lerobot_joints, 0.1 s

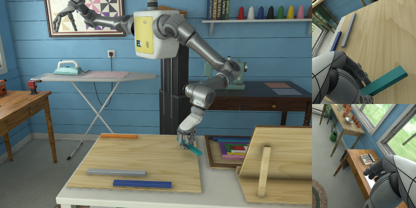R joints 51 85 -12 118 -97 94 -137, 495 -329 548, 0 0 -100, 100 0 0, 104, tips 9 -10 133, 25 112 135, 7 113 135, -11 113 131. L joints -35 41 22 113 54 -62 -14, 259 610 64, -19 2 -98, -98 4 19, 19, tips 16 -33 134, 26 -67 136, 7 -68 135, -11 -45 66. Torso joints 867. Base. Camera 948 1423 604, -51 -80 -31, -84 54 -2
{"right_j1.pos": 51.0, "right_j2.pos": 85.4, "right_j3.pos": -12.1, "right_j4.pos": 117.9, "right_j5.pos": -96.8, "right_j6.pos": 93.9, "right_j7.pos": -137.1, "right_grip.pos": 100, "right_thumb_x.pos": 8.8, "right_thumb_y.pos": -10.0, "right_thumb_z.pos": 133.1, "right_index_x.pos": 24.9, "right_index_y.pos": 112.3, "right_index_z.pos": 134.9, "right_middle_x.pos": 6.5, "right_middle_y.pos": 112.7, "right_middle_z.pos": 135.3, "right_ring_x.pos": -11.4, "right_ring_y.pos": 113.1, "right_ring_z.pos": 131.3, "left_j1.pos": -35.3, "left_j2.pos": 40.8, "left_j3.pos": 21.5, "left_j4.pos": 113.0, "left_j5.pos": 54.0, "left_j6.pos": -61.8, "left_j7.pos": -14.2, "left_grip.pos": 18, "left_thumb_x.pos": 15.6, "left_thumb_y.pos": -32.6, "left_thumb_z.pos": 134.2, "left_index_x.pos": 25.9, "left_index_y.pos": -66.6, "left_index_z.pos": 135.5, "left_middle_x.pos": 6.8, "left_middle_y.pos": -68.2, "left_middle_z.pos": 134.8, "left_ring_x.pos": -10.7, "left_ring_y.pos": -44.9, "left_ring_z.pos": 65.6, "t1.pos": 867.4, "forward.pos": 0.0, "left.pos": 0.0, "turn_left.pos": 0.0}

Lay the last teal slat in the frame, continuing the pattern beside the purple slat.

{"right_j1.pos": 51.0, "right_j2.pos": 85.4, "right_j3.pos": -12.1, "right_j4.pos": 117.9, "right_j5.pos": -96.8, "right_j6.pos": 93.9, "right_j7.pos": -137.1, "right_grip.pos": 100, "right_thumb_x.pos": 8.8, "right_thumb_y.pos": -9.9, "right_thumb_z.pos": 133.1, "right_index_x.pos": 24.9, "right_index_y.pos": 112.2, "right_index_z.pos": 134.9, "right_middle_x.pos": 6.5, "right_middle_y.pos": 112.7, "right_middle_z.pos": 135.4, "right_ring_x.pos": -11.4, "right_ring_y.pos": 113.1, "right_ring_z.pos": 131.4, "left_j1.pos": -40.3, "left_j2.pos": 44.9, "left_j3.pos": 22.8, "left_j4.pos": 111.2, "left_j5.pos": 64.1, "left_j6.pos": -60.4, "left_j7.pos": -27.3, "left_grip.pos": 4, "left_thumb_x.pos": 16.0, "left_thumb_y.pos": -37.0, "left_thumb_z.pos": 133.4, "left_index_x.pos": 25.4, "left_index_y.pos": -64.1, "left_index_z.pos": 134.8, "left_middle_x.pos": 6.7, "left_middle_y.pos": -67.1, "left_middle_z.pos": 134.3, "left_ring_x.pos": -10.7, "left_ring_y.pos": -44.4, "left_ring_z.pos": 65.8, "t1.pos": 867.3, "forward.pos": -0.1, "left.pos": 0.2, "turn_left.pos": 0.0}
